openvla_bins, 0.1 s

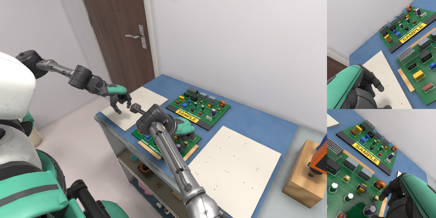R 54 115 589, 11 76 64, 69 -52 50, 17, tips 15 24 124, 15 69 125, 6 43 75, -10 40 66, -22 39 59. L -171 -2 704, 9 76 64, -68 52 -52, 17, tips 15 -25 124, 15 -70 125, 7 -43 74, -10 -40 66, -21 -39 60. Base. Camera 551, -10 -76 -64

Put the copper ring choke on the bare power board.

131 127 118 128 128 128 65 128 128 128 128 128 128 128 128 128 128 128 128 128 128 128 128 128 128 128 128 128 45 128 128 128 128 128 128 128 128 128 128 128 128 128 128 128 128 128 128
